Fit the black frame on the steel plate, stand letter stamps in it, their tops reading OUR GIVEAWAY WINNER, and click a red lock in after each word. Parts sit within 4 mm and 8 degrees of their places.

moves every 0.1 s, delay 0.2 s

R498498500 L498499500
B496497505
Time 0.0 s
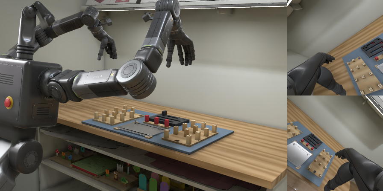C511 R536528573500600500558500581096t515488623i521606624m504606625r487607622l472604602e498534503 L460532669500600500442500419096t515512623i521394624m504394625r487393622l472396602e375507679

B485490517
R499499498 B472482530
B465476538
B467477536
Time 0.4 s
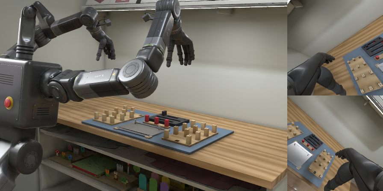C511 R536528574500600499556501583096t515488623i521606624m504606625r487607622l472604602e499534503 L457533669500600499445499417096t515512623i521394624m504394625r487393622l472396602e373507676

B476484525
B490494510
hold
hold
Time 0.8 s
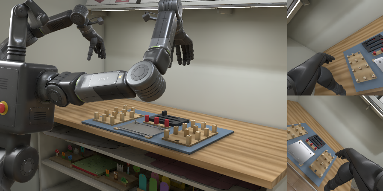C511 R535528569500600501548499588096t515488623i521606624m504606625r487607622l472604602e505534499 L448531656500600501452501412096t515512623i521394624m504394625r487393622l472396602e363507659

hold
hold
hold
hold
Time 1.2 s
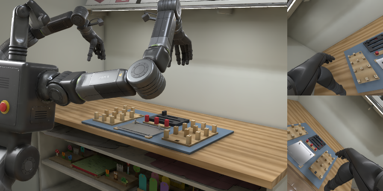C511 R535528573500600499548501588096t515488623i521606624m504606625r487607622l472604602e505533499 L448532661500600499452499412096t515512623i521394624m504394625r487393622l472396602e362507659

hold
L498500502
hold
L499499499
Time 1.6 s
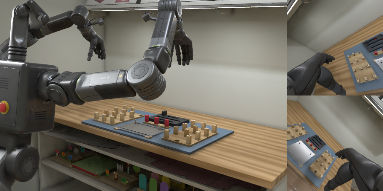C511 R535528572500600500548500588096t515488623i521606624m504606625r487607622l472604602e505533499 L448532660500600500452500412096t515512623i521394624m504394625r487393622l472396602e362507659

Rt500498500i500503499m500501500
Rt500492496i500510495m500506497r500503499l500501499
Rt499485492i500518489m500514491r500509495l499506496
Rt501481487i500519487m500516489r500518488l498513490
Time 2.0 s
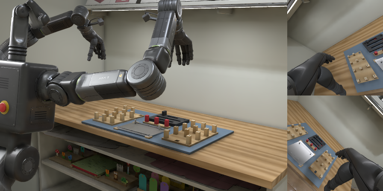C511 R535528572500600500548500588096t515486622i521608624m504607625r487607622l472604602e505533499 L448532659500600500452500412096t515512623i521394624m504394625r487393622l472396602e363507659

Rt501484487i500516488m500516488r500519486l498516486
Rt502491491i500509491m500511491l498514486
Rt499496496i500504495r500507494l499509490
Rt499499499
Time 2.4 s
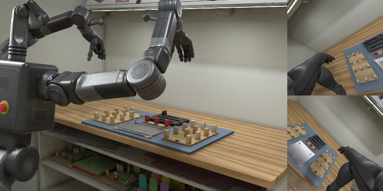C511 R535528572500600500548500588096t516466608i521628611m504626612r487626609l471617592e505533499 L448532660500600500452500412096t515512623i521394624m504394625r487393622l472396602e362507659

Ri500500499l499504496
R499499500
R500501500501501501500
R503504501501502502500l500501499
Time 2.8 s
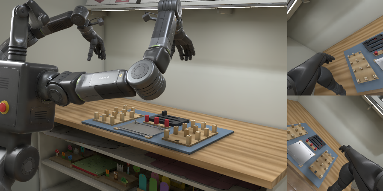C511 R535528572500600500548500588096t515464606i521630607m504630608r487631605l469624585e505533499 L448532660500600500452500412096t515512623i521394624m504394625r487393622l472396602e363507659

R506508502501503503500
R509512503502504504500e503510502
R511517505503504505500e504514503
R513521507503505506500e504516503
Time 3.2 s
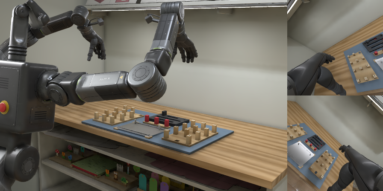C511 R537531573496600501551501586096t515464606i521630607m504630608r487631605l469625583e506535500 L448532660500600500452500412096t515512623i521394624m504394625r487393622l472396602e363507659

R514525511503506507500e505519505
R515527514503506507500e506520508
R514531518503506508500e506522511
R513534522503506508500e508523514
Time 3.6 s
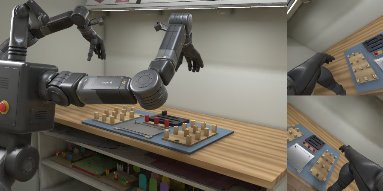C511 R542540577487599506557502582096t515464606i521630607m504630608r487631605l469625583e507541501 L448532659500600500452500412096t515512623i521394624m504394625r487393622l472396602e362507659

R511535527502505508500e509521518
R509536533502505508500e509521522
R505536538501504507500e508518523
R502536541500503506500e508516527
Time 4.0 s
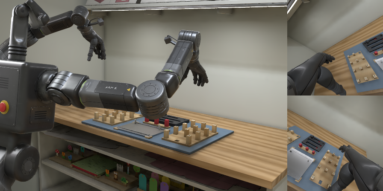C511 R548555587476596511563507578096t515464606i521630607m504630608r487631605l469625583e510550506 L448532660500600500452500412096t515512623i521394624m504394625r487393622l472396602e362507659

R498534544499503505500e507513528
R495533547499502503500e507510531
R491530550499501501500e506507532
R489525551498500499500e505503534
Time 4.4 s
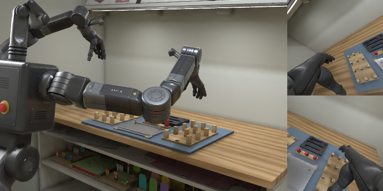C511 R548570604468594512565513575096t515464606i521630607m504630608r487631605l469625583e514557518 L448532660500600500452500412096t515512623i521394624m504394625r487393622l472396602e362507659

R487521549497500498500e504499534
R486517548497500496500e503496535
R485514545498499495500e502494534
R485509543498499493500e501490533
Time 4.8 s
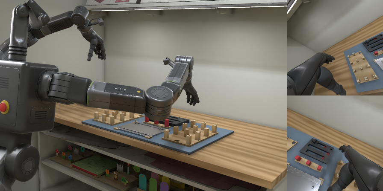C511 R544581625468595508565515574096t515464606i521630607m504630608r487631605l469625583e516558532 L448532660500600500452500412096t515512623i521394624m504394625r487393622l472396602e362507659

R487506539498499492500e500487532
R488502535498499491500e498487528
R490500531498499490500e497486525
R492498527498499490500e497484524
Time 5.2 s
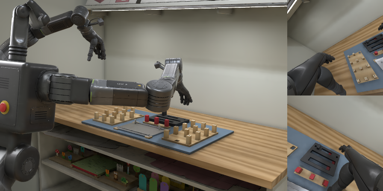C511 R540585642477597504565512575096t515464606i521630607m504630608r487631605l469625583e517554545 L448532660500600500452500412096t515512623i521394624m504394625r487393622l472396602e363507659

R494497523498499491500e496485520
R495495519499499492500e496486517
R496493516500499492500e496487513
R497494512500500493500e497490512
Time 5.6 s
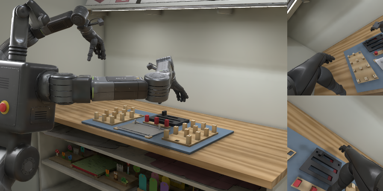C511 R538585653490599501565506575096t515464606i521630607m504630608r487631605l469625583e516548555 L448532660500600500452500412096t515512623i521394624m504394625r487393622l472396602e363507659

R498495509500500495500e497492510
R499496506499500496500e498495508
Re499497504
R498499500500500499500
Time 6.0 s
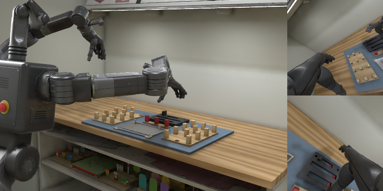C511 R538583658498600500565501576096t515464606i521630607m504630608r487631605l469625583e514544560 L448532660500600500452500412096t515512623i521394624m504394625r487393622l472396602e363507659

hold
hold
hold
hold
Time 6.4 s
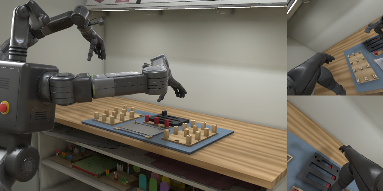C511 R538583658500600500565500576096t515464606i521630607m504630608r487631605l469625583e514543561 L448532660500600500452500412096t515512623i521394624m504394625r487393622l472396602e363507659

hold
hold
R498497499
hold
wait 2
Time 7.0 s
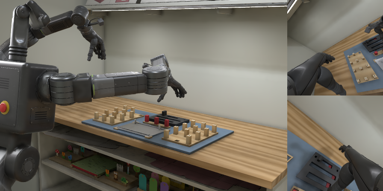C511 R537583658500600500565500576096t515464606i521630607m504630608r487631605l469625583e514543561 L448532660500600500452500412096t515512623i521394624m504394625r487393622l472396602e363507659

R498505499t500503504i500496504m500496504r500495504l501497504
R498513499t500509508i500490508m500490508r500490508l502492509
R499522499t500507506i500498501m500499500r500494505l502495506
R499526500t500512507i500494503m500497501r500495504l501496504
R499523500t500501500i500496504m500496504r500497503l501497503
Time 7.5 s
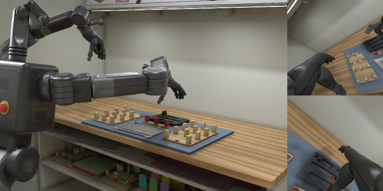C511 R537585658500600500565500576096t515468611i521625611m504626613r487626609l470621588e514544560 L448532660500600500452500412096t515512623i521394624m504394625r487393622l472396602e363507659

R498517499t500499499i500497503m500496504r500497502
R498508499t500498499i500498502m500496503l500499501
hold
R499499500t500501501
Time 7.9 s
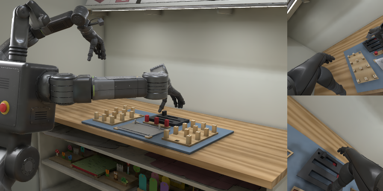C511 R537595658500600500565500576096t515473614i521620615m504621616r487620613l472617593e515548560 L448532660500600500452500412096t515512623i521394624m504394625r487393622l472396602e363507659

Rt500504502i500495502m500497501
Rt501515506i500490504m500494502
R498502500t500499500i500501500m500501500
R498508500t500495498
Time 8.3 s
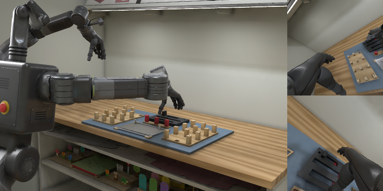C511 R537596658500600500565500576096t515475615i521618616m504619617r487620613l472616593e515548560 L448532660500600500452500412096t515512623i521394624m504394625r487393622l472396602e363507659

R498515500
R498521500e499506502
R498519500
R498514500
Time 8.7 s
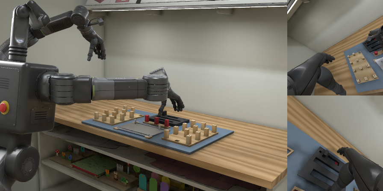C511 R537600658500600500565500576096t515475616i521619617m504619617r487620613l472616593e515550560 L448532660500600500452500412096t515512623i521394624m504394625r487393622l472396602e363507659

R498508499
hold
hold
hold
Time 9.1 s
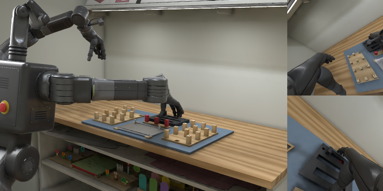C511 R537606658500600500565500576096t515475616i521619616m504620617r487620613l472616593e514552560 L448532660500600500452500412096t515512623i521394624m504394625r487393622l472396602e363507659

hold
R499498500t500502501i500496503m500497502r500498502l500497502 L496498501
Rt500505503i500493504m500495503r500496503l500495504 L494497503
Ri500493504m500495503r500495503l500495504 L491495505
Ri500493504m500495503r500494503l500494504 L490494507
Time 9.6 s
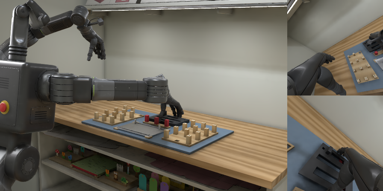C511 R537607658500600500565500576096t515476616i521617618m504618618r488619615l472613596e514552560 L447532660500600500452500412096t515512623i521394624m504394625r487393622l472396602e362507659

Rt500502501i500499500m500496503r500495503l500492505 L489494507
R499498499t500499500m500496503r500496503 L489494507
R499493499t500499499i500496502m500500499r500495503l499501499 L489494507
R499485499t500506502i500493504m500499500r500499500 L489494508
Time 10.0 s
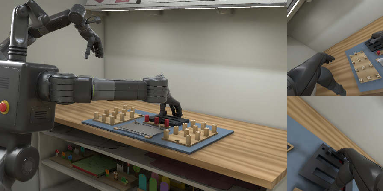C511 R537606658500600500565500576096t515479618i521613620m504613622r488613618l473601604e514552560 L444530663500600500452500412096t515512623i521394624m504394625r487393622l472396602e359507660

R498474499t500512504i500490504m500497500r500497501 L489494508
R496468497t500516504i500489503m500495501 L489494507
R486473485t500514504i500491503m500494502l499502499 L489494507
R481483479t500496500i500495501m500500502r500498501l500496502 L491495506
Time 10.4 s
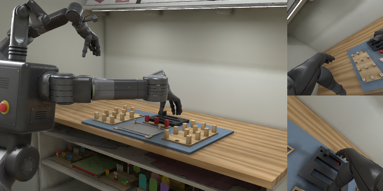C511 R537600658500600500565500576096t515487621i521604624m504610622r488609620l473600604e515550560 L440528666500600500452500412096t515512623i521394624m504394625r487393622l472396602e356507661

R487494484t500493500i500495500m500499502r500496501l500495503
Rt500495500i500498499m500497501l500495502
Rt500501501i500497500m500495501r500494500l500496502
Rt500504501i500496500m500496500r500494500
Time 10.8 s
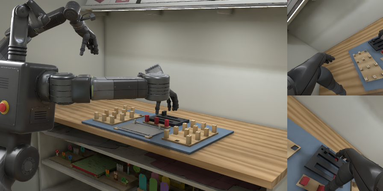C511 R532594652500600501565499576096t515488623i521595626m504607625r488606621l473596607e516548554 L438526668500600500452500412096t515512623i521394624m504394625r487393622l472396602e353507662

R498498500t500504501i500495500m500495500r500495500l500493502
Rt500503501i500496500m500495500r500494500l500492501
R499498499t500507500i500496500m500494500r500494500l500493501
Rt500506500i500496500m500495500r500494500l500495500
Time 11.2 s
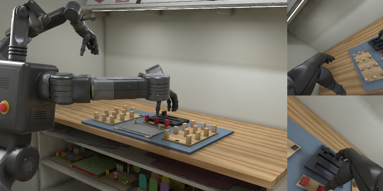C511 R532594652500600500565500576089t515492624i521591625m504601625r488599621l473589609e516548554 L438527668500600500452500412096t515512623i521394624m504394625r487393622l472396602e353507662

Ri500496500m500495500r500494500l500495500
Rt500505500i500496500m500495500r500494500l500496500
Rt500506500i500496500m500495500r500494500l500496500
Rt500506500i500495500m500495500r500494500l500495500
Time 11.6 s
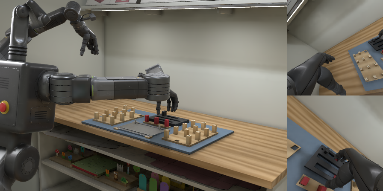C511 R532594652500600500565500576077t515498624i521586626m504594625r488590621l473581609e516548554 L438527668500600500452500412096t515512623i521394624m504394625r487393622l472396602e353507662

Rt500505500i500495500m500495500r500495500
Rt500505500i500495500m500495500r500495500l500495500
Rt500506500i500495500m500495500r500495500l500495500
Rt500505500i500495500m500495500r500495500l500495500
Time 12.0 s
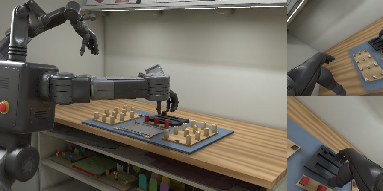C511 R532594652500600500565500576063t515505624i521580626m504587625r488583621l472575609e516548554 L438527668500600500452500412096t515512623i521394624m504394625r487393622l472396602e353507662

Rt500505500i500495500m500495500r500495500l500495500
Rt500505500i500495500m500495500r500495500l500495500
Rt500505500i500494500m500495500r500495500l500495500
Rt500505500i500494500m500495500r500496500l500495500
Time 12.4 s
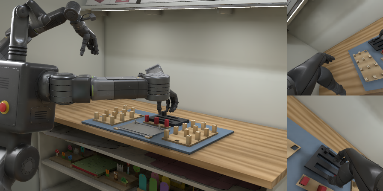C511 R532594652500600500565500576050t515512624i521573626m504581625r488577621l472569609e516548554 L438527668500600500452500412096t515512623i521394624m504394625r487393622l472396602e353507662

Rt500505500i500494500m500495500r500495500l500495500
Rt500505500i500494500m500495500r500496500l500495500
Rt500505500i500494500m500495500r500496500l500494500
Rt500505500i501494500m500495500r500496500l500494500
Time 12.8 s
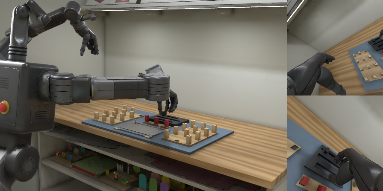C511 R532594652500600500565500576037t515518624i521566626m504575625r488571621l472562609e516548554 L438527668500600500452500412096t515512623i521394624m504394625r487393622l472396602e353507662

Rt500505500i501494500m500495500r500496500l501494500
Rt500505500i500494500m500495500r500496500
Rt500505500i500494500m500495500r500496500l500497500
Rt500505500i500494500m500495500r500496500
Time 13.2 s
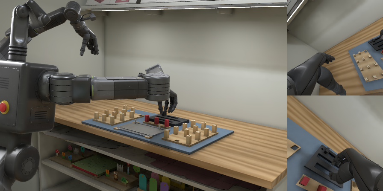C511 R532594652500600500565500576024t515524624i521558626m504568625r488566621l472555609e516548554 L438527668500600500452500412096t515512623i521394624m504394625r487393622l472396602e353507662

Rt500506500i500495499m500495500r500496500
Rt500506500m500495500r500496500
Rt500506500m500495500r500496500
Rt500506500m500495500r500496500
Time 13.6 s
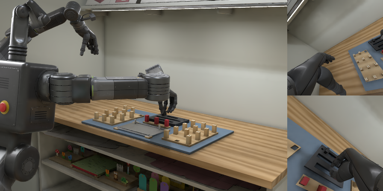C511 R532594652500600500565500576011t515531624i521551625m504562625r488561621l472553609e516548554 L438527668500600500452500412096t515512623i521394624m504394625r487393622l472396602e353507662

Rt500505500m500495500r500496500
Rt500499500i500506501m500501500r500502500l500506500
Rt500492500i500513501m500509500r500507500l499513500
Rt500486500i500516500m500513500r500512500l500517500
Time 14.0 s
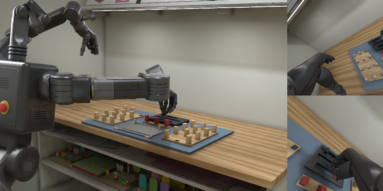C511 R532594652500600500565500576001t515537625i521551625m504556625r488556621l472553609e516548554 L438527668500600500452500412096t515512623i521394624m504394625r487393622l472396602e353507662

Rt500484500i500517501m500516500r500515500l501518500
Rt500483500i500516500m500516500r500517500l500516500
Rt500482500i500519500m500517500r500519500l500518500
Rt500482500i500520499m500513501r500515501l500518498
